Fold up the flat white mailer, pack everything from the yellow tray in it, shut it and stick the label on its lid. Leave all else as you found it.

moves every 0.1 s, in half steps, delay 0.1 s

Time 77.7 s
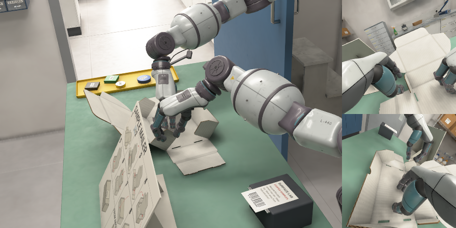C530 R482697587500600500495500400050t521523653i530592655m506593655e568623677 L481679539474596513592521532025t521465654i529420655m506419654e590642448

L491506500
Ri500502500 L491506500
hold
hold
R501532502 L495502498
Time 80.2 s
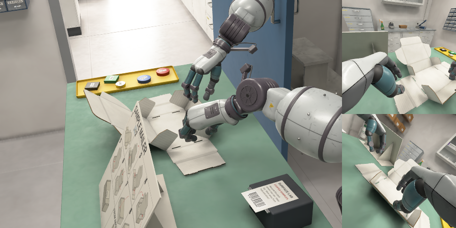C530 R511678587473595488420471448036t521530653i530586654m506586655e603617707 L506669521490582556599504512025t521465654i529420655m506419654e621634412

R539504501495536507500 L536498486514506497500
R537504500495536507500 L536498486514506497500
R538504499492536507500 L534496487514508497500
R537504500492534507500 L530496488512508498500
R522504502498522504500 L520500491
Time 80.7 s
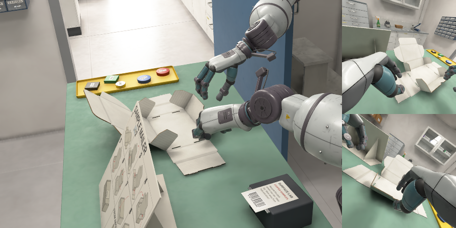C530 R521677587463592491410462478036t521530653i530586654m506586655e612629704 L516667518496575566600501505025t521465654i529420655m506419654e630631405

L508502498
hold
hold
hold
hold
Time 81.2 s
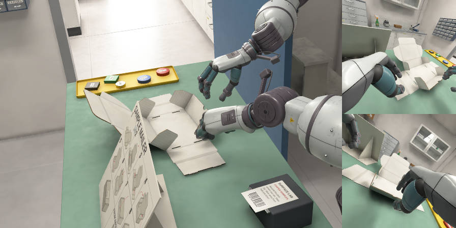C530 R521678587462592492410462481036t521530653i530586654m506586655e612631703 L517667518496574567600500505025t521465654i529420655m506419654e631630404

L502500499
R502502499 L504500500
R502502499 L504500500
L504500500
hold
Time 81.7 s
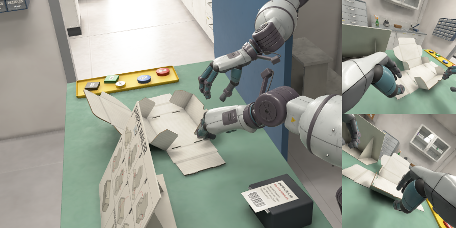C530 R522678587462592493410462481036t521530653i530586654m506586655e612632703 L518667517496574567600500505025t521465654i529420655m506419654e631630404

hold
hold
Lt500503500i501494500m500499500
Lt500523502i501472499m499484501
Lt497549497i500451493m499455496
Lt498561485i500440482m500435484
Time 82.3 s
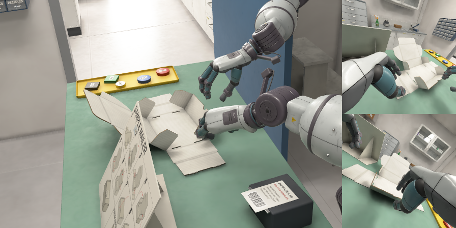C530 R522678587462592493410462481036t521530653i530586654m506586655e612632703 L518667517496574567600500505075t520490655i530390654m505399655e631630404

Lt500553477i500452479m500446481
Lt502532479
Lt502514489i500488491m500485490
hold
Lt501501498
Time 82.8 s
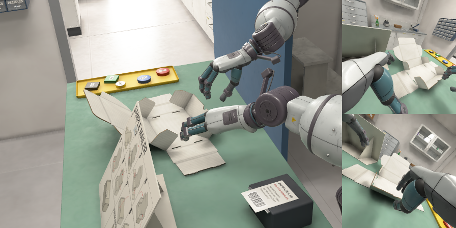C530 R522678587462592493410462481036t521530653i530586654m506586655e612632703 L518667517496574567600500505119t521544632i530341631m505341633e631630404

hold
B500499501
B500495503
B499487507
B499480512
B499474516
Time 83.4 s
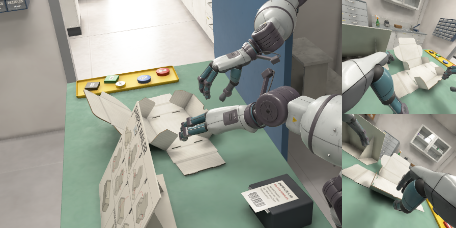C530 R521678588463592492410462479036t521530653i530586654m506586655e609632706 L518667518495574567600500506119t521544630i530340630m505339632e634630408

B498470518
B498468519
B498467520
B499469519
B499473517
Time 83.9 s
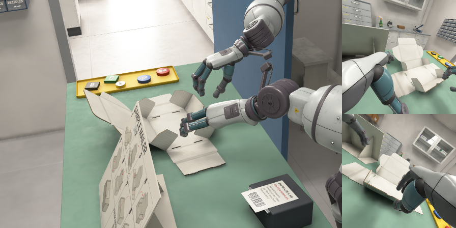C530 R516678595463592489412462473036t521530653i530586654m506586655e595632719 L518667525491574566599500513119t521544630i530340630m505339632e641630423

B499478514
B499483510
B499491505
hold
hold
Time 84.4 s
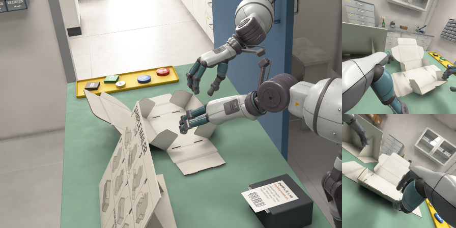C530 R512678599464592488413462470036t521530653i530586654m506586655e588631724 L517667529488575566599500517119t521544630i530340630m505339632e644630430

hold
hold
hold
hold
hold
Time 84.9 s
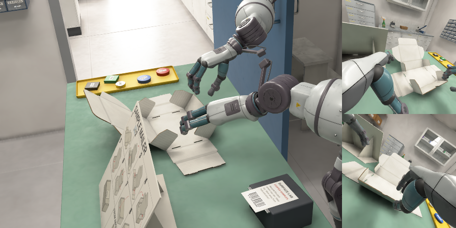C530 R513678598464592488413462470036t521530653i530586654m506586655e588632724 L517667529488574566599500517119t521544630i530340630m505339632e644630430

hold
R495516496499500503500t500502500i500499500m500498500 L472516491502502499500t500498501i500501502m500502502
R491532496498500505500t500506500i500496500m500495500 L444532486503504501500t500495504i500505505m500506505
R486540496498500504500i500495500m500495500 L431540484503506501500t500493508i500508508m500509508
R484536495498500504500t500505500i500495500m500495500 L429536485503506501500t500490509i500510509m500510509
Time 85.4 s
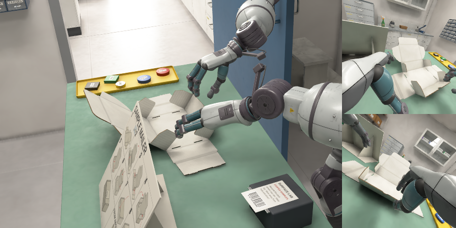C530 R511682598462592488414460470030t521533653i530584655m506583655e590635723 L510671527490573567599500515119t521541633i530344634m505344635e637631433

R483534494498500504500t500504500i500495500m500495500 L433536483503504501500t500495505i500505505m500505505
R483534494t500501500i500498500m500499500 L437540485504504500500t500496503i500506505m500505504
R482532492t501505499i500497499m500498499 L440546495505502502500e454512528
R480528493t500501500i500499500m500498500 L443552505506502503500i500503502
R486518496t500504500i500496500m500495500 L451558514508502502500t500498500
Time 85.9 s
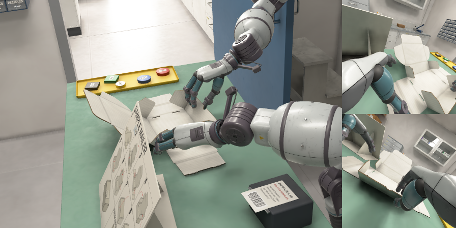C530 R506691596460591487414458471018t522539653i530578654m506578654e591641719 L492682524493570571600500510119t522533641i530354643m506353644e624634440

L455556526512500500500t500499501
Rt500504500i500496500m500495500 L464548541513500502500t500501499
Rt500504500i500496500m500495500 L472536552513498502500t499500500
Rt500504500i500496500m500495500 L486520536510498501500t500499500
Rt500504500i500496500m500495500
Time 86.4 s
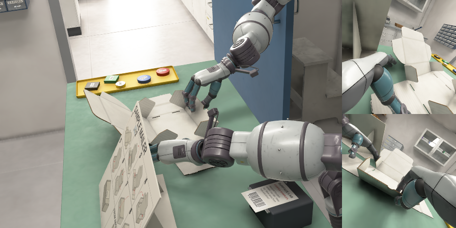C530 R505693595460591486414458471007t522544653i530572654m506571655e591642718 L482694534494562578600499508119t521531642i530354643m506353644e617644452

Rt500504500i500496500m500495500 L499500498
Rt500499500i500496500m500496500
Ri500495500m500500499
Rt500506498i500498499m500498498
Rt501515496i500495497m501496498
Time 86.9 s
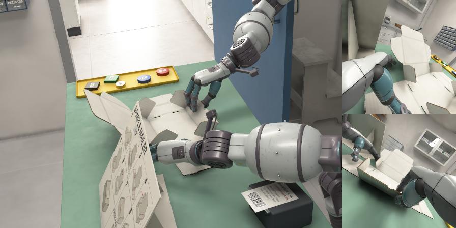C530 R505693595460591486414458471002t522544653i530566655m506567655e591642718 L482694535493561579600500509119t522530642i530354643m506353644e617644453

Rt502522493i500491495m501493497
Rt502521492i499488495m501492496
Rt502519493m500491496
L500498500
R498500501 L498498501
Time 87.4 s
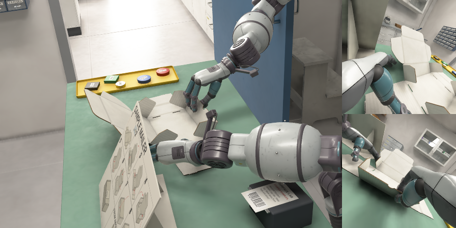C530 R505693595460591486414458471000t522549653i529567654m506567654e591642718 L482694535493561579600500509119t522530642i530354643m506353644e617644452

hold
hold
R500500500
hold
R495498498503500494500
R489496497505500481500
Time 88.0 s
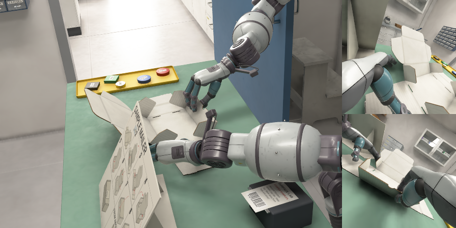C530 R505693595461591487414459470000t522549653i529567654m505567654e590641718 L482694535493561579600500509119t522530642i530354643m506353644e617644453

R484494495509500472500e446476487
R483492494512500468500e441478481
R483492494511502466500e443484477 L495502507
R483494494509502467500 L491502526503500501500
R483494494512500468500 L488498539505500502500
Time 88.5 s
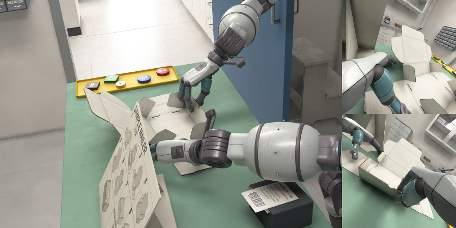C530 R502691594488599496406487469000t522549653i529567654m505567654e576637713 L481694537493560579600500509119t522530642i530354643m506353644e616645454

R481496495513500465500 L485500543507502501500e480510525
R481500495512500464500 L496500537507502501500
R480500493512500464500 L517498525505500502500
R487500494509500472500 L534498515504498500500
R495500496 L541496511
